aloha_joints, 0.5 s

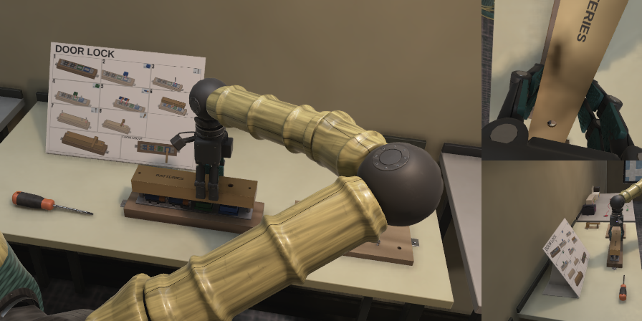R joints 133 52 51 120 -70 -76 -41, 628 -243 106, 1 -1 -100, 99 13 1, 57. Torso joints 521. Base. Camera -260 -536 910, 76 19 -62, 28 -96 5
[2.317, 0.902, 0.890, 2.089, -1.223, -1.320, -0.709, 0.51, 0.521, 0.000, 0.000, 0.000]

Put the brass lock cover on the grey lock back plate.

[2.311, 0.904, 0.885, 2.092, -1.228, -1.307, -0.709, 0.42, 0.521, 0.000, 0.000, 0.000]
